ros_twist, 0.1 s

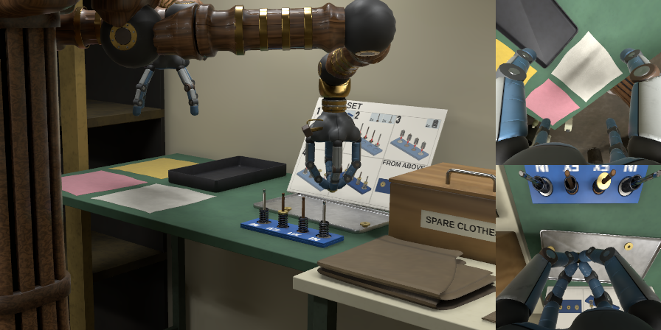R 640 -338 944, 0 0 -100, 71 70 0, 7, tips 0 -13 177, 15 0 176, 0 14 176, -14 0 176. L 587 199 1094, 0 0 -100, 0 -100 0, 195, tips 0 110 179, 110 0 179, 0 -110 179, -110 0 179. Base. Camera -951 -1441 1377, 74 64 -20, 66 -75 0

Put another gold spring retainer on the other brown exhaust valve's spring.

right_twist: {linear: {x: -0.118, y: -0.014, z: 0.070}, angular: {x: 0.00, y: 0.00, z: 0.00}}
right_gripper: {position: 0.004}
right_thumb: {thumb_x: 0.000, thumb_y: 0.000, thumb_z: 0.000}
right_index: {index_x: 0.000, index_y: 0.000, index_z: 0.000}
right_middle: {middle_x: 0.000, middle_y: 0.000, middle_z: 0.000}
right_ring: {ring_x: 0.000, ring_y: 0.000, ring_z: 0.000}
left_twist: {linear: {x: -0.003, y: -0.002, z: 0.002}, angular: {x: 0.00, y: 0.00, z: 0.00}}
left_gripper: {position: 0.195}
left_thumb: {thumb_x: 0.000, thumb_y: 0.000, thumb_z: 0.000}
left_index: {index_x: 0.000, index_y: 0.000, index_z: 0.000}
left_middle: {middle_x: 0.000, middle_y: 0.000, middle_z: 0.000}
left_ring: {ring_x: 0.000, ring_y: 0.000, ring_z: 0.000}
cmd_vel: {linear: {x: 0.000, y: 0.000}, angular: {z: 0.00}}
